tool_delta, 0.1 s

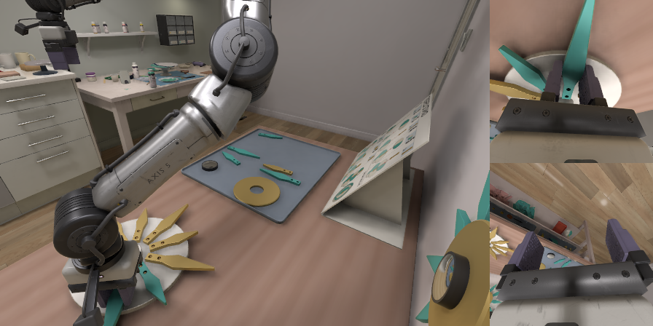R -576 132 832, 0 100 0, -23 0 97, 94. L -218 420 244, 0 100 0, -99 0 -13, 27. Base. Camera 451, 1 52 86, 100 -2 0

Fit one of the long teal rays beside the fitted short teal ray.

R500500500 L500500503500500500473 B500500500
